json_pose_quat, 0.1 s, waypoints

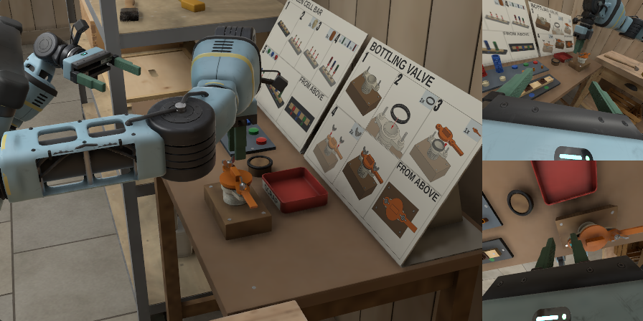R 561 -12 110, -1 -2 -100, 0 -100 2, 30. L 390 334 156, 63 -76 -15, -77 -64 1, 110. Base. Camera 227 -1069 691, 27 83 -48, 95 -32 -2
{"right": {"position": [0.561, -0.012, 0.110], "rotation": [0.008, 1.000, -0.002, -0.003], "gripper": 0.030}, "left": {"position": [0.390, 0.334, 0.156], "rotation": [0.282, 0.687, -0.320, 0.588], "gripper": 0.110}, "base": [0.000, 0.000, 0.000]}

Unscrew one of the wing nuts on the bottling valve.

{"right": {"position": [0.546, 0.004, 0.110], "rotation": [0.006, 1.000, -0.002, 0.002]}, "left": {"position": [0.389, 0.335, 0.156]}, "base": [0.000, 0.001, 0.000]}
